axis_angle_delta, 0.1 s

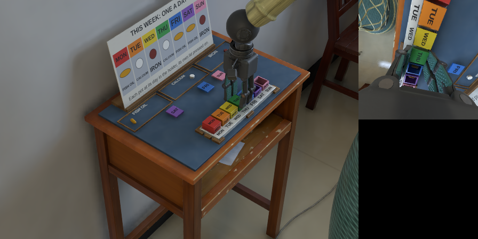R 597 -93 855, 0 0 -100, 100 5 0, 39. Camera -178 977 1929, 51 -55 -66, -74 -68 -1

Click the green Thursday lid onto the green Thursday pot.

position: 0.0 0.0 -0.1; gripper: 4.9
